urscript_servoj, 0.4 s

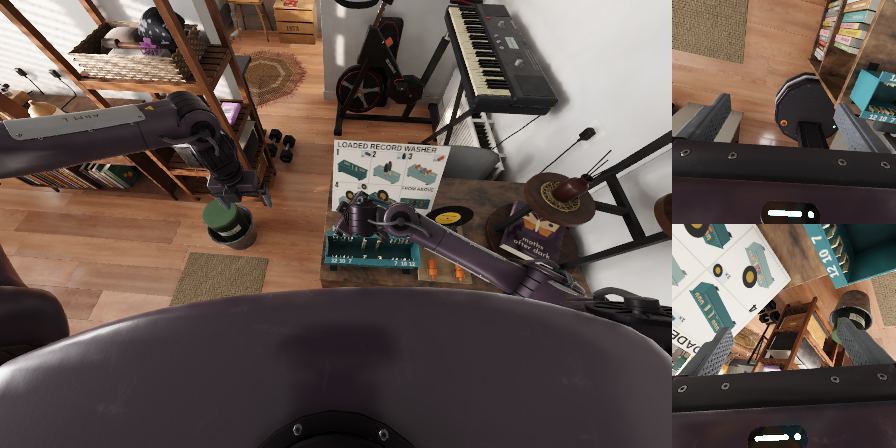R joints 20 35 -55 113 -28 -68 35, 466 -52 1002, 56 11 -82, -71 58 -40, 110. L joints 96 47 -113 99 -71 1 142, 477 236 1052, 0 0 -100, 0 -100 0, 110. Torso joints 916. Base. Camera 119 -2 1607, 45 -2 -89, -5 -100 0
servoj([0.3572, 0.6110, -0.9578, 1.9782, -0.4917, -1.1919, 0.6025]) # right
rq_move(0) # right
servoj([1.6725, 0.8238, -1.9728, 1.7358, -1.2347, 0.0148, 2.4720]) # left
rq_move(0) # left
set_torso([0.916])
set_base([0.000, 0.000, 0.0000])

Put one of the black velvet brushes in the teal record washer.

servoj([0.6133, 0.9204, -1.2048, 1.9750, -0.8204, -0.8003, 0.6982]) # right
servoj([1.6739, 0.8250, -1.9724, 1.7382, -1.2363, 0.0150, 2.4729]) # left
set_torso([0.915])
